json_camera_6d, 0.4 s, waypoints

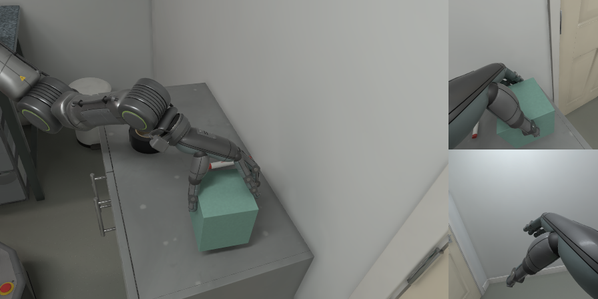R -593 484 164, 82 55 17, 3 26 -96, 114, tips 18 -13 147, 25 124 148, 5 125 149, -15 125 145, -33 123 122. L 1 98 707, 14 90 40, -97 22 -14, 113, tips 18 12 147, 25 -121 149, 4 -117 149, -15 -116 145, -34 -125 121. Camera 689, 11 -75 -65
{"right": {"position": [-0.593, 0.484, 0.164], "rotation": [0.576, -0.793, -0.200, 0.027, 0.263, -0.964], "gripper": 0.114, "thumb": [0.018, -0.013, 0.147], "index": [0.025, 0.124, 0.148], "middle": [0.005, 0.125, 0.149], "ring": [-0.015, 0.125, 0.145], "little": [-0.033, 0.123, 0.122]}, "left": {"position": [0.001, 0.098, 0.707], "rotation": [0.213, 0.370, -0.904, -0.966, 0.216, -0.139], "gripper": 0.113, "thumb": [0.018, 0.012, 0.147], "index": [0.025, -0.121, 0.149], "middle": [0.004, -0.117, 0.149], "ring": [-0.015, -0.116, 0.145], "little": [-0.034, -0.125, 0.121]}}

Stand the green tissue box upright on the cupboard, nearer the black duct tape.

{"right": {"position": [-0.594, 0.483, 0.165], "rotation": [0.576, -0.793, -0.199, 0.026, 0.261, -0.965], "gripper": 0.114, "thumb": [0.018, -0.013, 0.147], "index": [0.025, 0.124, 0.148], "middle": [0.005, 0.125, 0.149], "ring": [-0.015, 0.125, 0.145], "little": [-0.033, 0.123, 0.122]}, "left": {"position": [-0.066, 0.049, 0.757], "rotation": [0.252, 0.349, -0.903, -0.953, 0.252, -0.169], "gripper": 0.098, "thumb": [0.018, 0.001, 0.149], "index": [0.025, -0.115, 0.151], "middle": [0.005, -0.111, 0.149], "ring": [-0.014, -0.114, 0.145], "little": [-0.034, -0.125, 0.121]}}
